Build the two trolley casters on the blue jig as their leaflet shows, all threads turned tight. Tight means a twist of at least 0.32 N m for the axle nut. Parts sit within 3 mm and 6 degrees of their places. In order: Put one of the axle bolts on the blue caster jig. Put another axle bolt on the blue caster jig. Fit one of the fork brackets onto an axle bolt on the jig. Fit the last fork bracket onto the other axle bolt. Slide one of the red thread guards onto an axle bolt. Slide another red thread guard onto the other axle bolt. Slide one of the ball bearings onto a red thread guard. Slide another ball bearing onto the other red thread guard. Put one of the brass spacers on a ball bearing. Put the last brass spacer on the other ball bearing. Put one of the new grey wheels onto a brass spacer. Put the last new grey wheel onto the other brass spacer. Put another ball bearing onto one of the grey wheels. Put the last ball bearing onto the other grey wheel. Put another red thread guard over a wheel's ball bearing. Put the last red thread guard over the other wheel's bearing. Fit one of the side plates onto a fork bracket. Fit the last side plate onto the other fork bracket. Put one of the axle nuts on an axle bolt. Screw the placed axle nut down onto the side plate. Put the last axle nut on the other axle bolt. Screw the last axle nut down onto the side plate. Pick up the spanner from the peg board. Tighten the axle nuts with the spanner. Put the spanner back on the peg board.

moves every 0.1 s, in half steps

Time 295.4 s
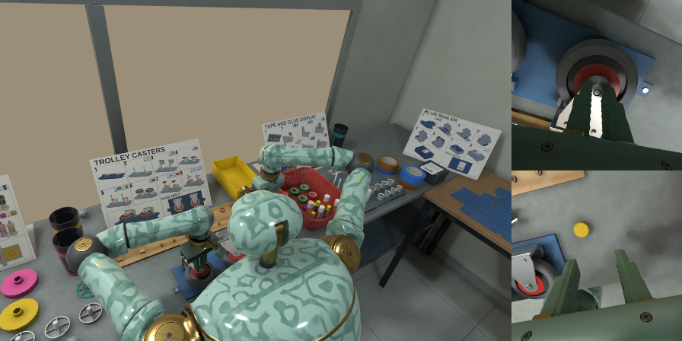C535 R531692464500600500583500556040e602633456 L478715407500600500419500441013e416663370

L501500498501616498500
L501500498501616498500
L503500499500614500500e507548505
L503500499500616500500
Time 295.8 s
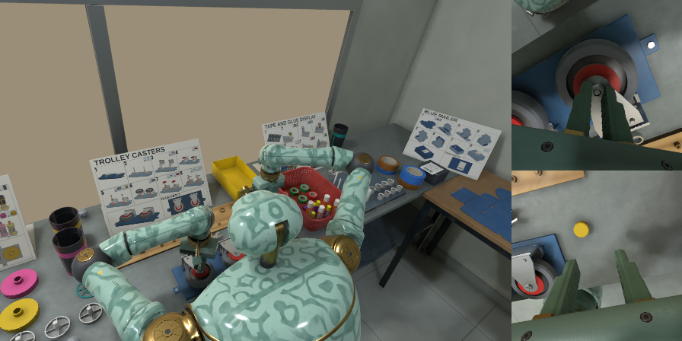C535 R531692464500600500583500556040e602633456 L478715407500600500403500524013e416673371

L503500499501616498500
L501500498501608498500
L501500498500566500500
L501500498500524500500
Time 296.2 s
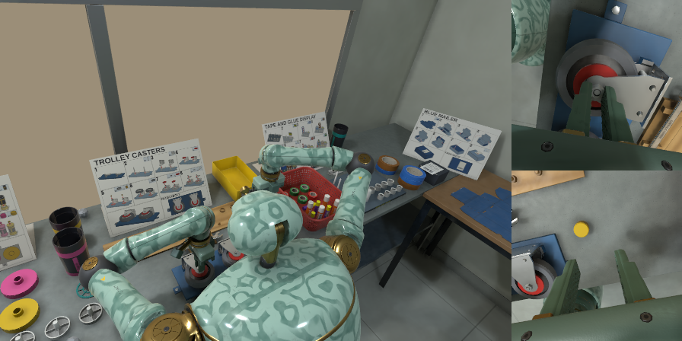C535 R531692464500600500583500556040e602633456 L478715407500600500443500582013e418681371

hold
hold
hold
hold
L501500498500450500510e498488499
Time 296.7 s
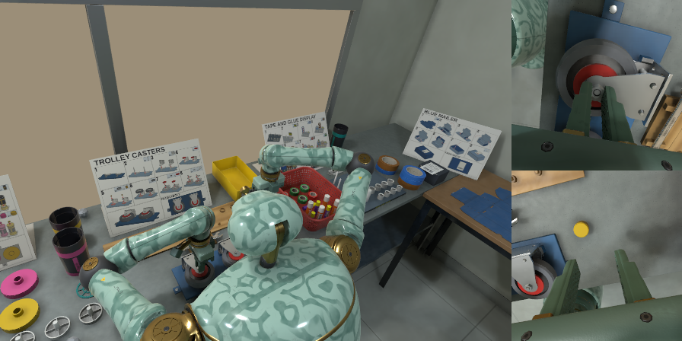C535 R531692464500600500583500556040e602633456 L478715407501600500441500580013e418681371

L501500498500402500508
L501498498500386500500
L501498498500384500500e492454499
L501498498498386499500
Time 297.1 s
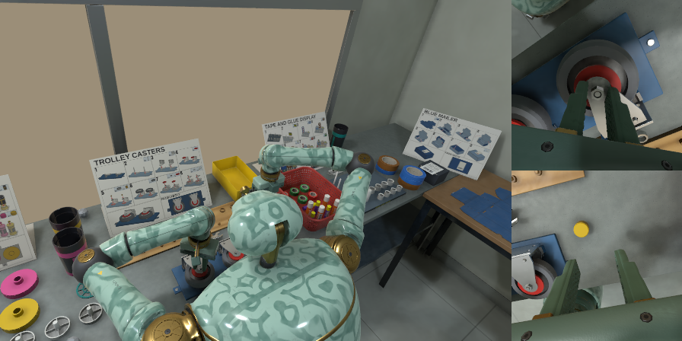C535 R531692464500600500583500556040e602633456 L479715407500600500400500507021e416673371

L500498500498384499500
L500498500500386500500
L501498498499386502500e499456497
L501498498499384502500
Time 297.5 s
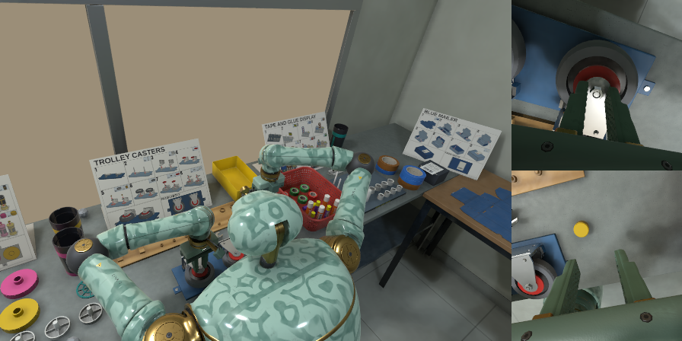C535 R531692464500600500583500556040e602633456 L478715407500600500430500429021e415662370

L500498500500384500500
L500498500500384500500
L501498498500386500500
L501498498499386502500e509458499
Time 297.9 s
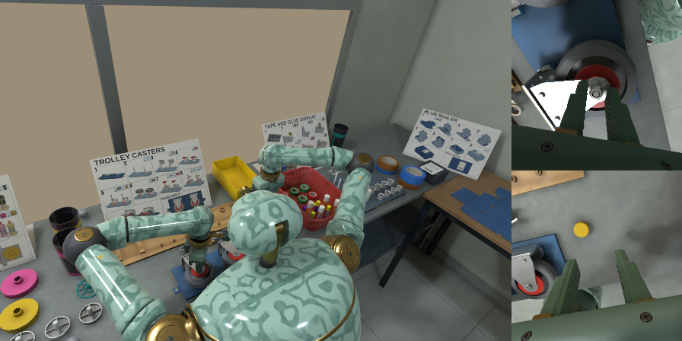C535 R531692464500600500583500556040e602633456 L478715407500600501510501400021e417652369

L501498498499384502500
L501498498500384500500
L501498498500386500500
L501498498500386500500
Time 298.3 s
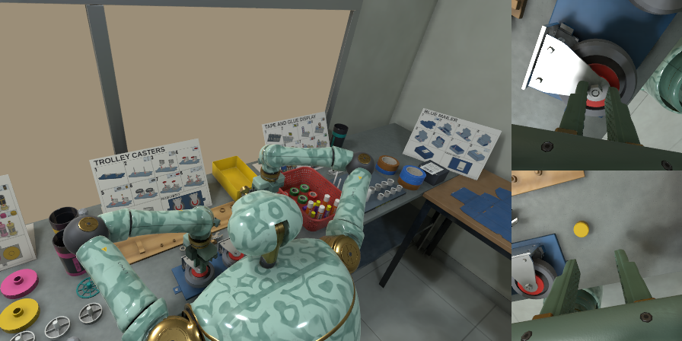C535 R531692464500600500583500556040e602633456 L478715407499600500583501444021e419642369

L501498498500384500500
L501498498500386500500
L501498498498386499500
L500498500498384499500
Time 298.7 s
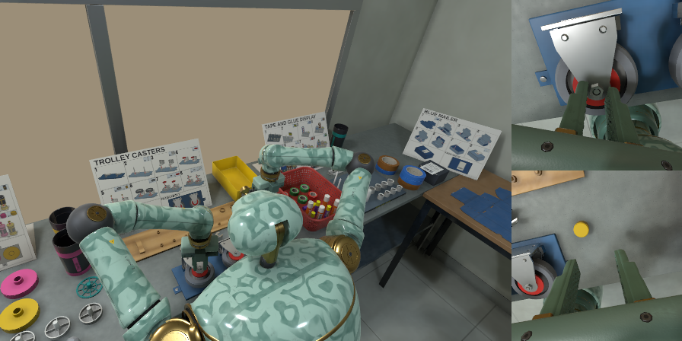C535 R531692464500600500583500556040e602633456 L478715407500600499596500527021e424631368

L502498501499386502500
L503498499499386502500
L501498498500394500500
L499498497500434500500
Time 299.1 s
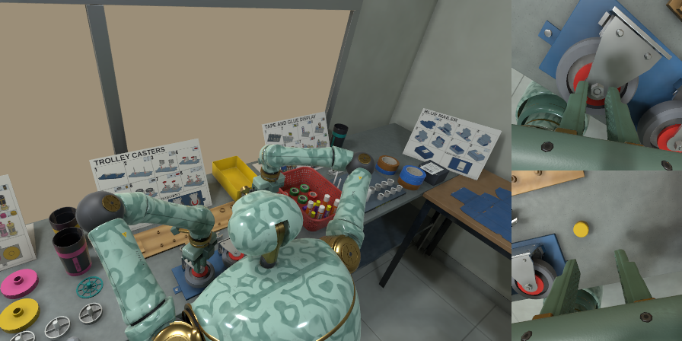C535 R531692464500600500583500556040e602633456 L478715407500600499547501588021e432621368

L501498498500476500500
hold
hold
L500498500500550500488
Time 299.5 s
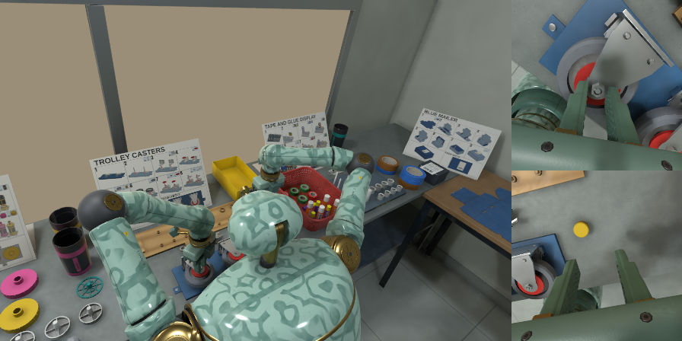C535 R531692464500600500583500556040e602633456 L479715407500600499548501588018e433620368

L500500500501598498500
L498500499501614498500
L500500500503616499500
L500500500502616501500
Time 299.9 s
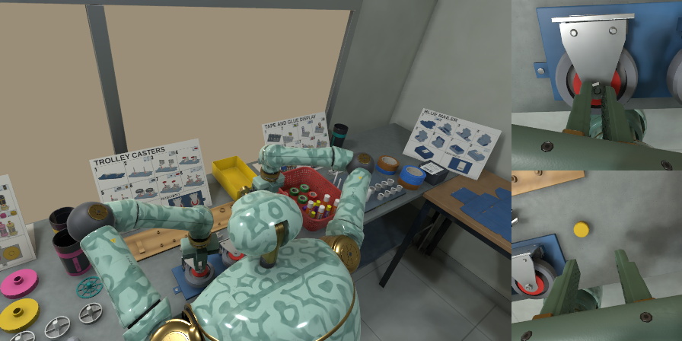C535 R531692464500600500583500556040e602633456 L478715407500600500598500521013e425630368

L500500500500614500500
L500500500501614498500
L502500501501616498500
L502500501500616500500
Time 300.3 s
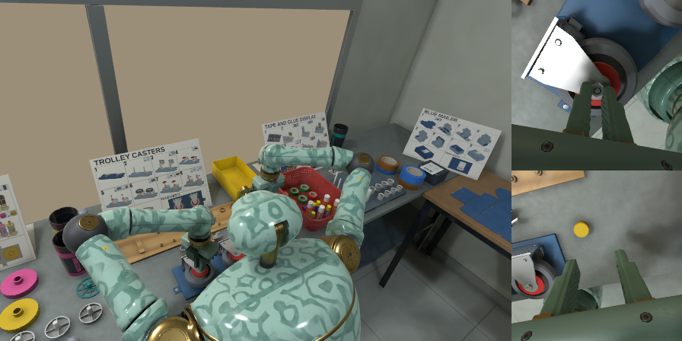C535 R530692464500600500583500556040e602633456 L478715407499600500579500439013e420640369

L503500499500614500500
L503500499501616498500
L503500499501616498500
L503500499501616498500
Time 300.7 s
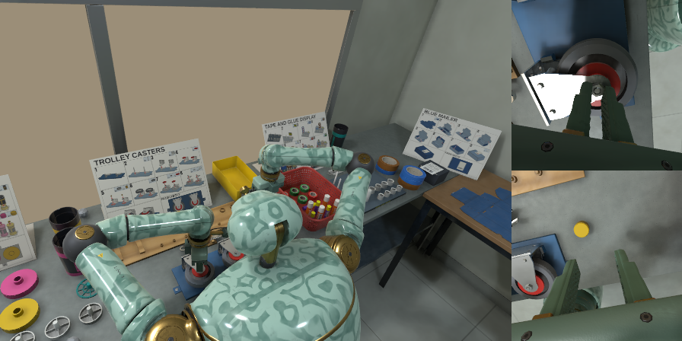C535 R530692464500600500583500556040e602633456 L478715407500600500504500400013e417650370

L503500499501614498500e490554502
L503500499501616498500
L503500497501616498500
L503500497501614498500
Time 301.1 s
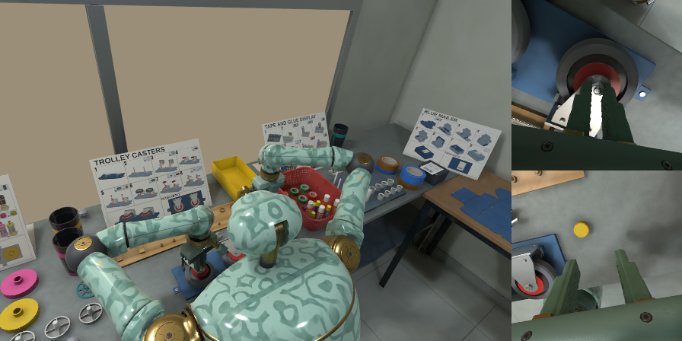C535 R531692464500600500583500556040e602633456 L478715407500600500426500432013e416661370

L503500497500616500500
L503500497500616500500e503552503
L503500497501614498500
L502500496501614498500
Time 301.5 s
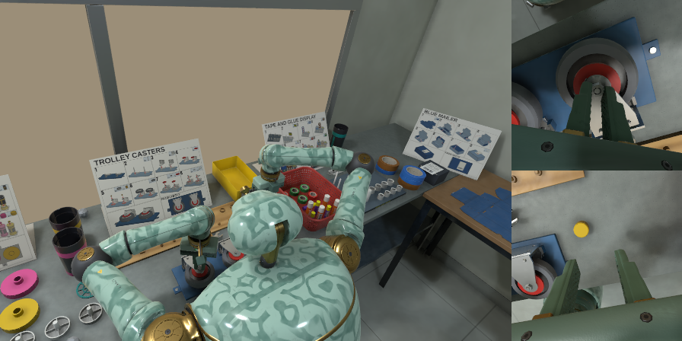C535 R531692464500600500583500556040e602633456 L478715407500600501401500513013e416671371

L502500496500616500500
L503500497498616499500
L503500499498606499500e513546505
L501500498500566500500
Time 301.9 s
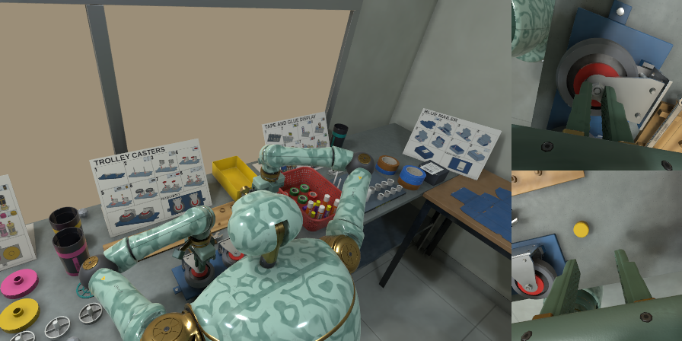C535 R531692464500600500583500556040e602633456 L479715407501600500440501580013e418680371

L501500498500524500500
hold
hold
L501500498500452500510
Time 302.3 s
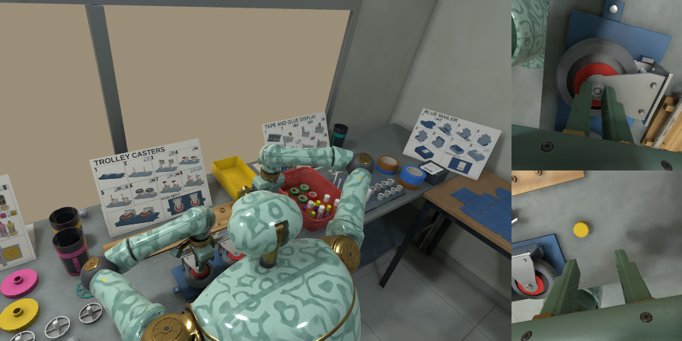C535 R531692464500600500583500556040e602633456 L479715407500600500440500580013e419681372

L501500498500404500508
L499500497500384500500e489458495
L501498498500384500500
L501498498500384500500
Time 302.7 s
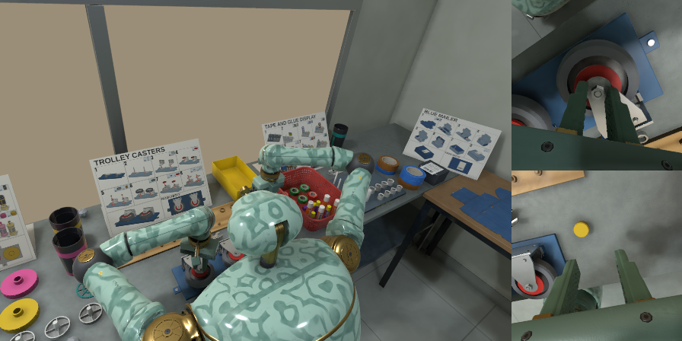C535 R531692464500600500583500556040e602633456 L479715407500600500400500508021e416673371

L500498500500386500500
L500498500500384500500e497458497
L500498500500384500500
L501500498500386500500
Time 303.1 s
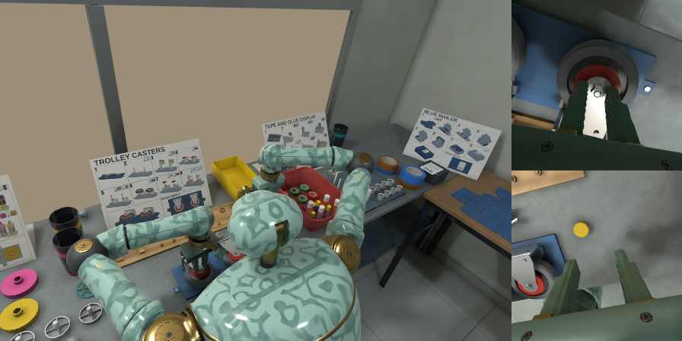C535 R531692464500600500583500556040e602633456 L478715407500600501430501429021e416663370

L501500498500386500500
L501498498500384500500
L501498498498386499500
L501498498498386499500
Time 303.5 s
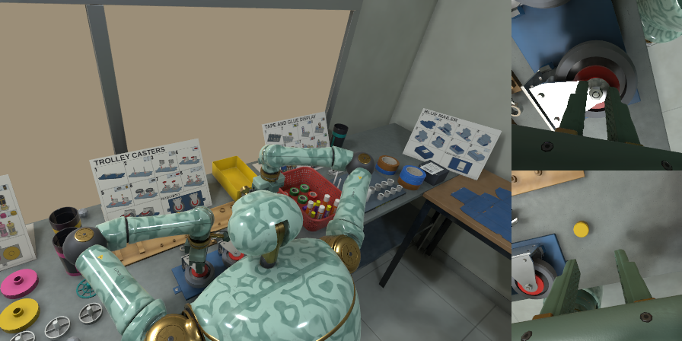C535 R531692464500600500583500556040e602633456 L479716407500600501510501400021e417652369

L500498500499384502500e511460500
L500498500499384502500
L501498498500384500500
L501498498500386500500
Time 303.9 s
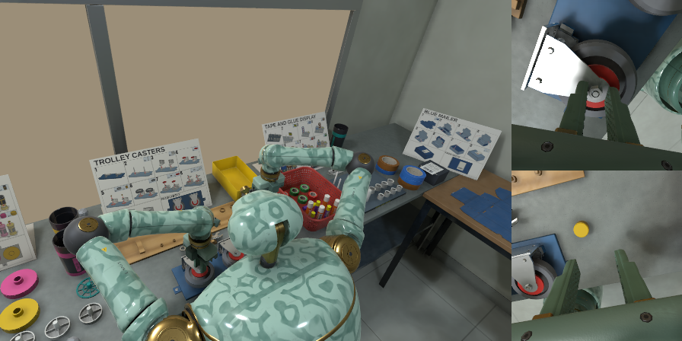C535 R531692464500600500583500556040e602633456 L478715407499600500583501444021e419643369

L501500498500386500500
L501500498500386500500
L501498498498386499500
L501498498498384499500
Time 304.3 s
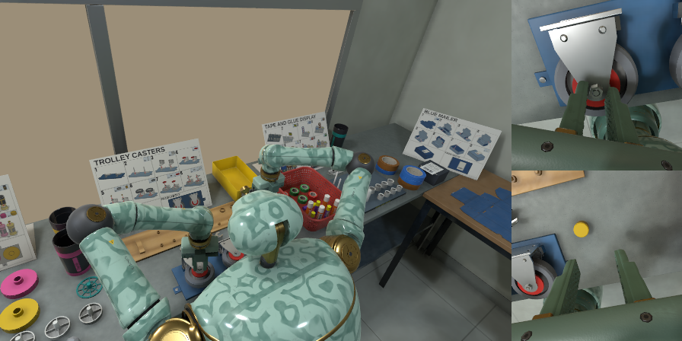C535 R531692464500600500583500556040e602633456 L478716407500600500596500527021e424632369

L501498498499386502500
L501498498499386502500
L500498500500392500500
L500498500500434500500
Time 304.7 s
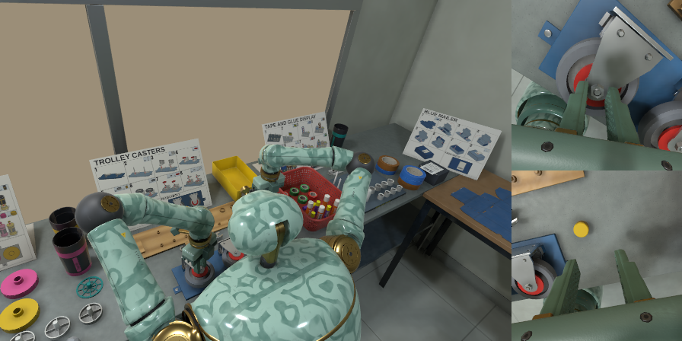C535 R531692464500600500583500556040e602633456 L478715407500600499547500588021e431622368

L500498500500476500500
hold
hold
L501500498500548500488
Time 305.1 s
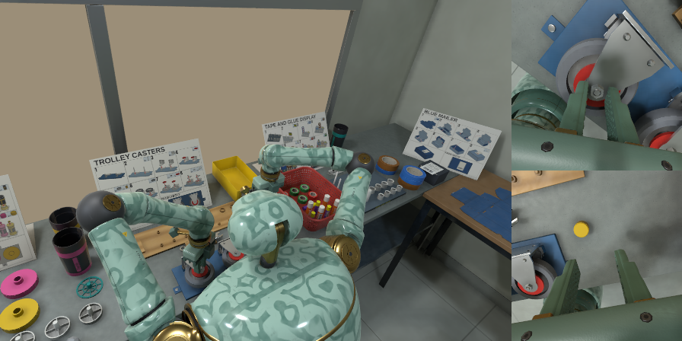C535 R531692464500600500583500556040e602633456 L478715407500600499547501588021e432621368

L501500498500594500500
L500500500501608498500
L500500500501610498500
L500500500503610499500
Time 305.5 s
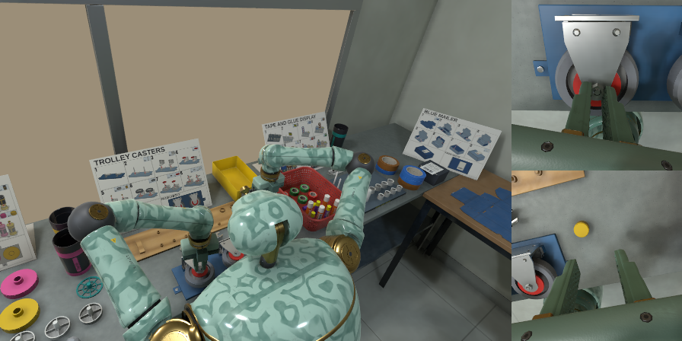C535 R531692464500600500583500556040e602633456 L478715407500600500597500525014e425630368

L500500500503610499495
L502500501500608500500
L503500499500610500500
L503500499500610500500
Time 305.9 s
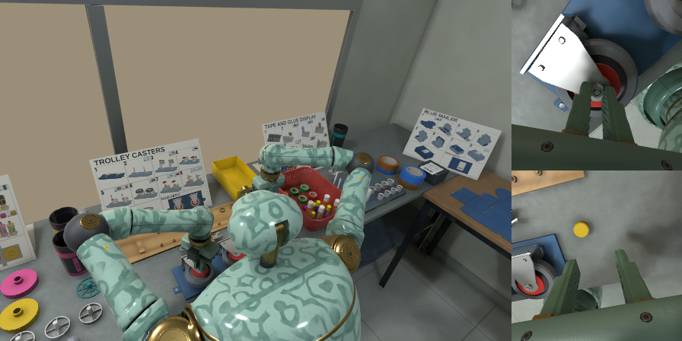C535 R531692464500600500583500556040e602633456 L478716407499600500584501446013e420640369

L501500498501610498500
L501500498501608498500
L503500499500608500500
L503500499500610500500
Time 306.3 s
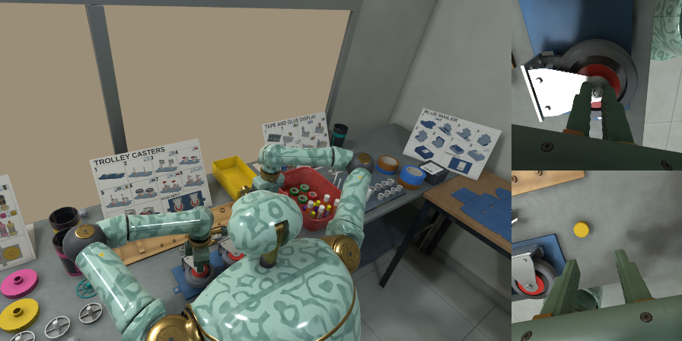C535 R531692464500600500583500556040e602633456 L478716407500600501517501402013e417649369

L503500499500610500500
L501500498501608498500e491550501
L503500499501610498500
L503500499500610500500
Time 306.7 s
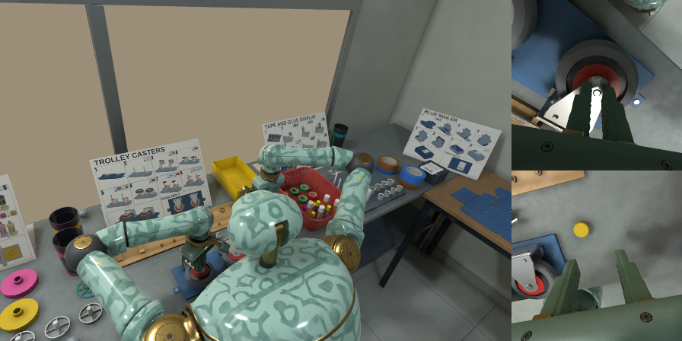C535 R530692464500600500583500556040e602633456 L478716407500600500439501421013e416659370

L503500499500610500500
L503500499501610498500e499550502
L501500498501606498490
L501500498500596500500
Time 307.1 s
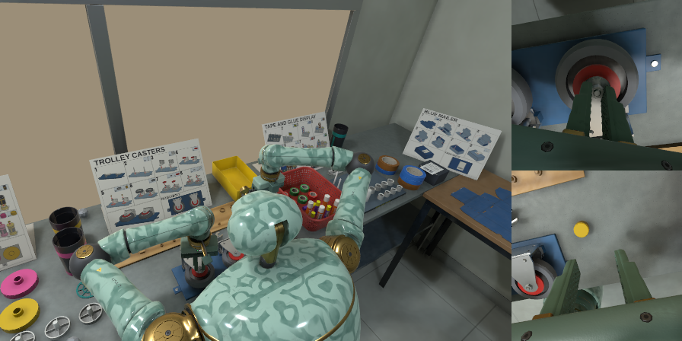C535 R531692464500600500583500556040e602633456 L478716407501600500401501489012e416669370

L503500499500584500500
L503500499500568500500
L501500498501556498500
L501500498501542498500e503526499
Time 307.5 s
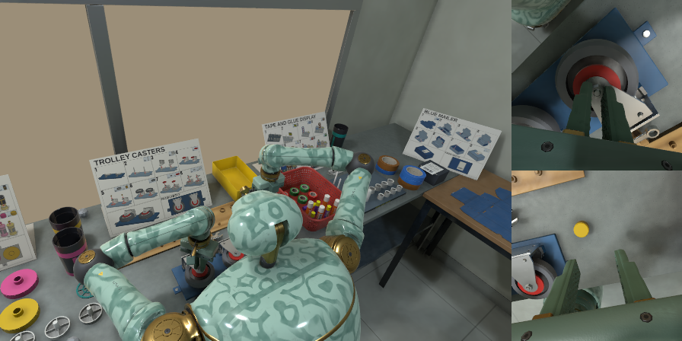C535 R531692464500600500583500556040e602633456 L478716407501600500407501537012e416674371

L501500498500530500500
L503500499500518500500
L501498498500496500500
hold
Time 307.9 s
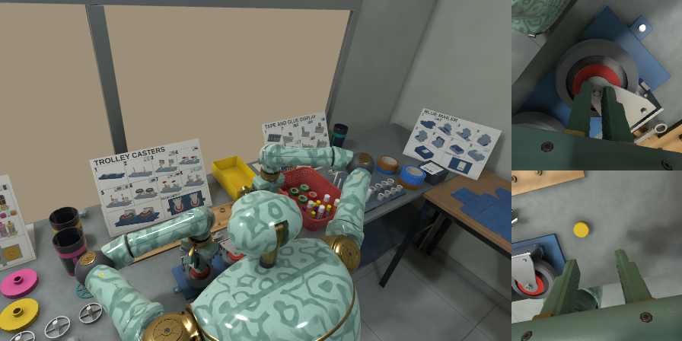C535 R531692464500600500583500556040e602633456 L478716407500600500410500543012e417676371

hold
hold
hold
L501498498500500500510
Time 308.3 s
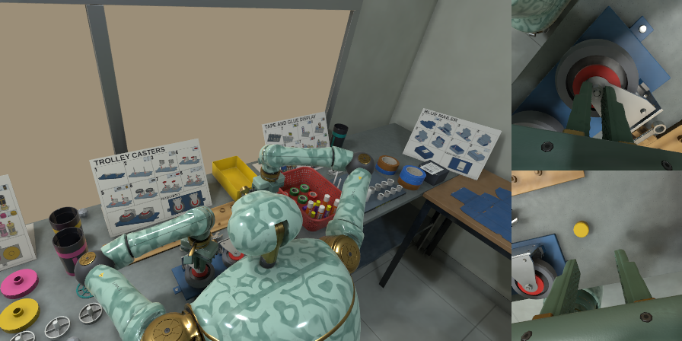C535 R531692464500600500583500556040e602633456 L478716407500600500409500542015e417676371

hold
hold
L500500500
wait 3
R516500509
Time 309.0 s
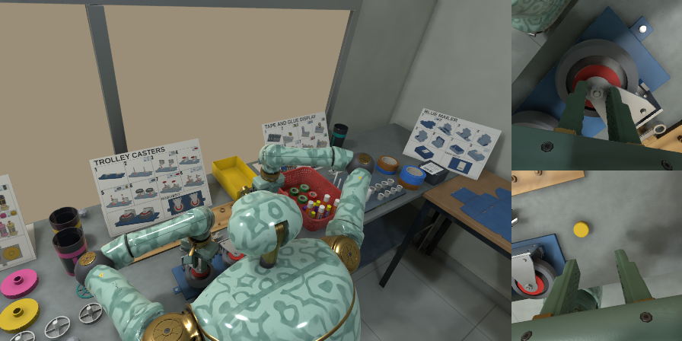C535 R531692464500600500583500556040e602633456 L478716407500600500409500542022e417676371

R533500520 L500496500
R549498532e543534497 L502480501
R558498538e548540494 L500464504500498500518
R553500534 L499464513500480500500
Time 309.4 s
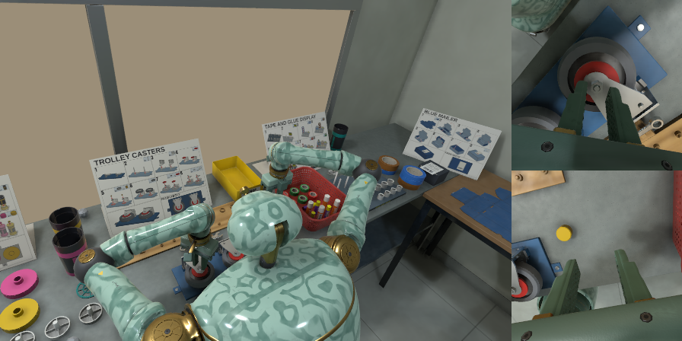C535 R540692470499600499583501556040e611639455 L478712408500600500409500542024e417672372

R538500523 L498474521500460500500
R519498510 L496486524500446500500
L497494527500438500500
L496498531500434500500
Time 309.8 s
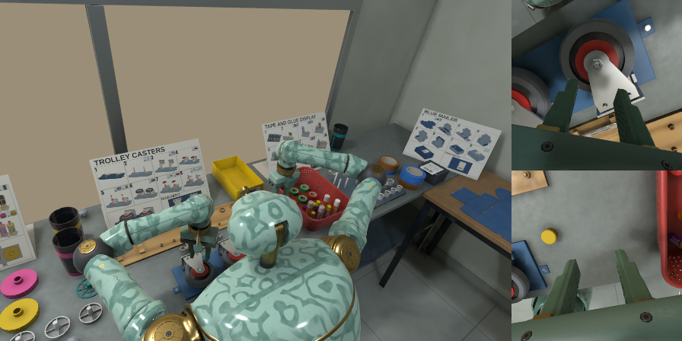C535 R545692474499600500583501556040e615642454 L478708413500600500400500505040e418665373

R500500500 L497500533500434500500
L497500533500436500500
L497500532500436500500e509484508
R501498498 L496500531500434500500e514486513
